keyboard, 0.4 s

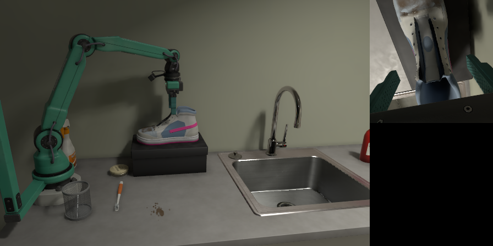R -53 274 1094, 0 100 0, -13 0 99, 100. Camera 542, 0 30 95, 100 0 0

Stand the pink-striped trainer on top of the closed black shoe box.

> r42
